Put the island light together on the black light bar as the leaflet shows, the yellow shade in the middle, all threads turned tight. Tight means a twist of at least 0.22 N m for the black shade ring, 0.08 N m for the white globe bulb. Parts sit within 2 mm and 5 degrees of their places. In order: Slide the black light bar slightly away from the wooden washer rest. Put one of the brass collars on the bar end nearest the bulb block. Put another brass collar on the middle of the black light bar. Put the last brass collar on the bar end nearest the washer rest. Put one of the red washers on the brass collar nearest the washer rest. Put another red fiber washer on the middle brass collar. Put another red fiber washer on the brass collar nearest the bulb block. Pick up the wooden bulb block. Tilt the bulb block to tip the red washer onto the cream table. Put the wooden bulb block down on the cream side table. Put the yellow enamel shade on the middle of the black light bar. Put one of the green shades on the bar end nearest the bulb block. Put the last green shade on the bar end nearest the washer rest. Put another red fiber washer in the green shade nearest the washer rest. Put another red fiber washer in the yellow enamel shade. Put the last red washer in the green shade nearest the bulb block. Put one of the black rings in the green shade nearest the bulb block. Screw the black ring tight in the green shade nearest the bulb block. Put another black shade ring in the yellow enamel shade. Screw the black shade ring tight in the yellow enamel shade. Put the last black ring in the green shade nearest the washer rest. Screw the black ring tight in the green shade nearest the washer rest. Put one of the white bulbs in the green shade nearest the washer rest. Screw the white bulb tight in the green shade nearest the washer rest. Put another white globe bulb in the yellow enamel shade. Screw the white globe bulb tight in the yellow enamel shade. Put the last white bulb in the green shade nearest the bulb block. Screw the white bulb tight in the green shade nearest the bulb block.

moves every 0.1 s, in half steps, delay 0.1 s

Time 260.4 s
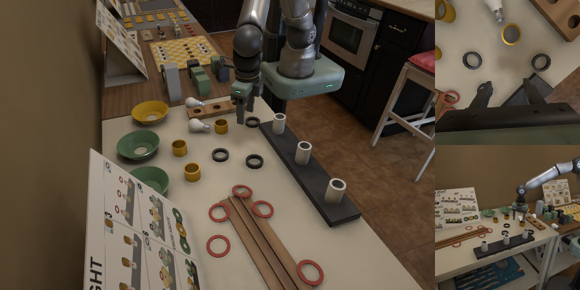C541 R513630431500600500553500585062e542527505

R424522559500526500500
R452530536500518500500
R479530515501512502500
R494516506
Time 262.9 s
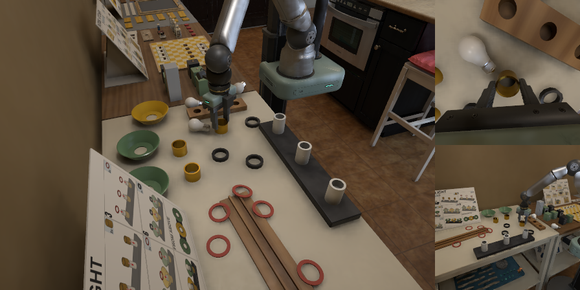C541 R499644442500600500568499574046e536530505

R551420491500488500500
R581430484500482500500
R602444479500478500500
R610450477502478499500
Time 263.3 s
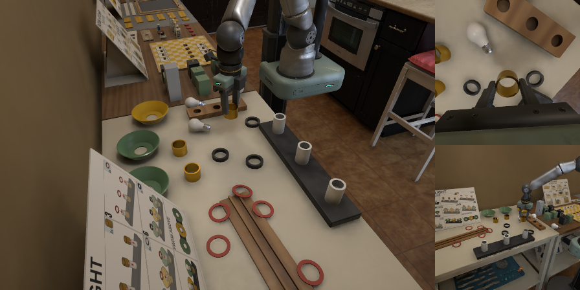C541 R513628439500600500559500581046e548522510

R613452478502478499500
R608454477500478500500
R599460480499480498500
R571486485499484498500
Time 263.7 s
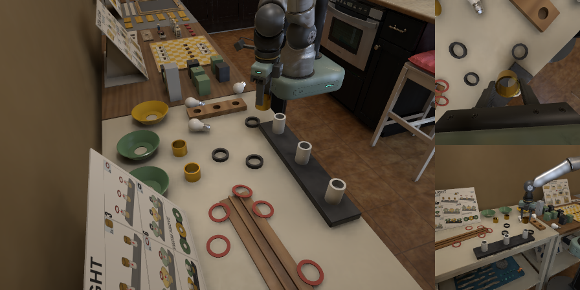C541 R537617434500600500544500590046e560518512

R539512492500490500500
R517516495
R506506498500498500500
hold
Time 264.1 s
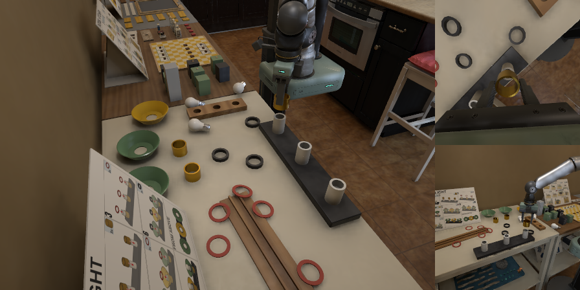C541 R545618432500600500539500592046e560518511

hold
R499518502e486506496
R501536502
R500538500
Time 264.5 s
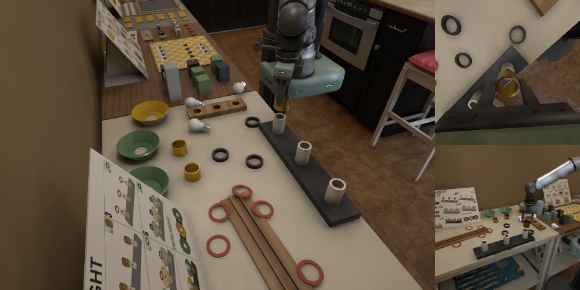C541 R545621432500600500538500592046e558519510

R502532499
R498528501
R498524501
hold
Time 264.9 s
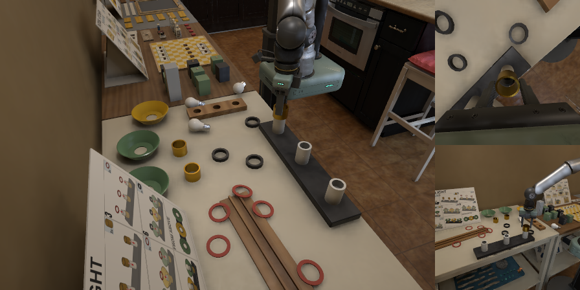C541 R545629432500600500538500592046e556521507

R502502499
hold
R500500500
R500502500
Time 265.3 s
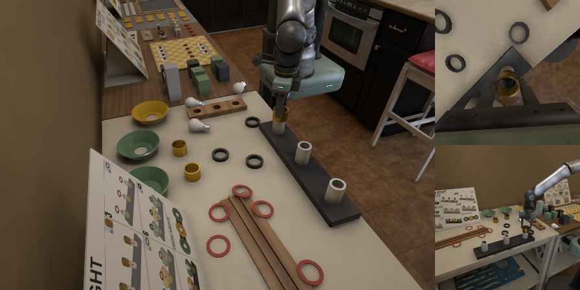C541 R546630432500600500538500592046e556521507

R500520500
R500538500
R498546501
R500542500
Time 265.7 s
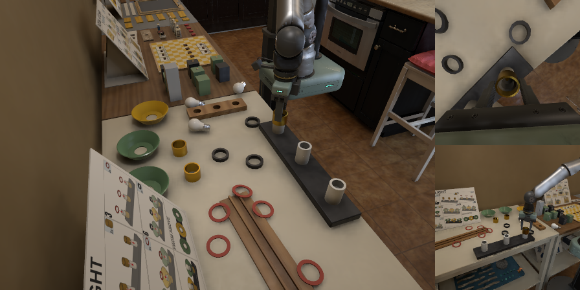C541 R545636432500600500538500592046e553523503

R500534500
R500522500
R501510502
hold
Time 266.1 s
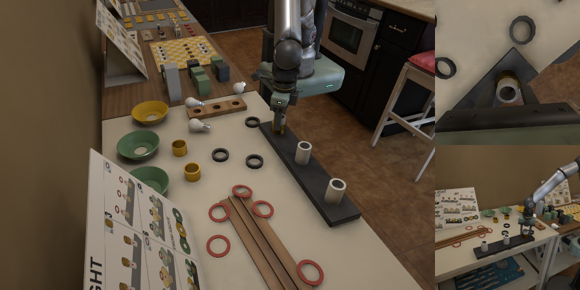C541 R545642432500600500538500592046e552524501

hold
R500502500500500500514
hold
hold
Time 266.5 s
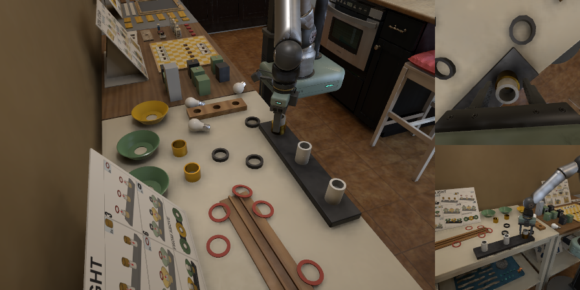C541 R545642432500600500538500592060e552525501

hold
R500486500
R500464500
R496440499500502500500
R489420497502504499500
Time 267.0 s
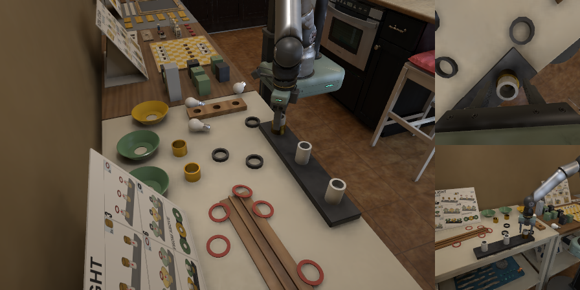C541 R545637432500600500538500592060e554522504

R464430492501510498500
R424462484499518498500
R394490476500526500500
R385506474500528500500
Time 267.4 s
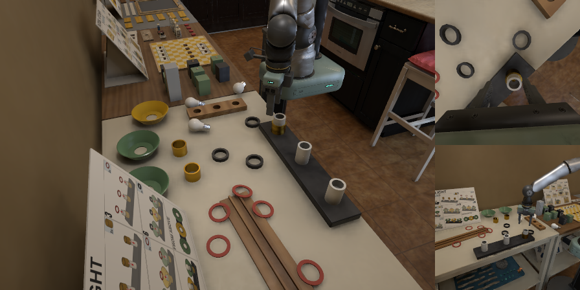C541 R533625430500600500548500588060e551523505

R384514475500528500503e439538471
R382516476500530500500e439542471
R385516474499530502500e443544469
R385514474499530502500e446550468
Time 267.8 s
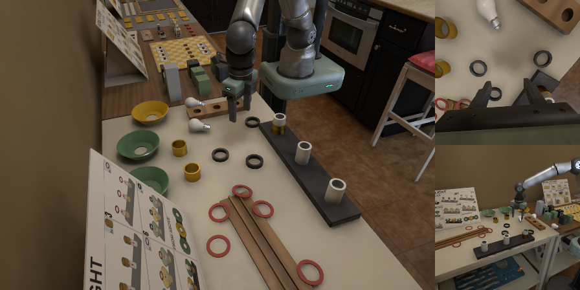C541 R507627424501600500567499575063e538532499

R384514475500528500500e446556466
R385514474500528500500
R388516476499526502500
R392516476499524502500
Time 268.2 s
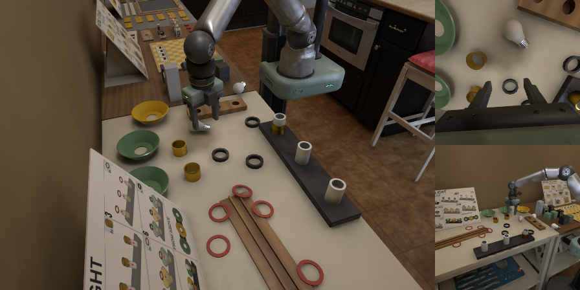C541 R481630419501600500582499558063e526546490

R414522480498520501500
R452532487500514500500
R480528496501508502500
hold
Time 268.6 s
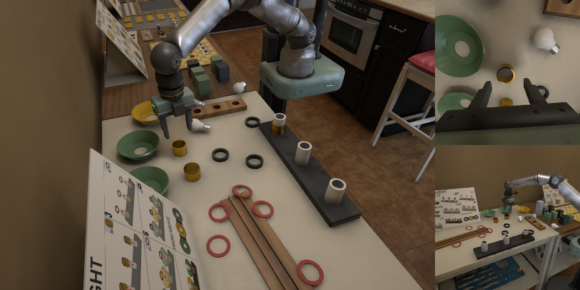C541 R466636415501600500589499547063e519558485

R500502500
R500500500
hold
R500508500
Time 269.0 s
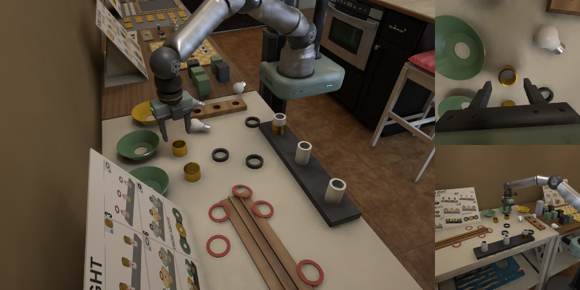C541 R465637415500600500589500546063e519558485

R500524500498500501500
R500536500
R500538500
R500534500
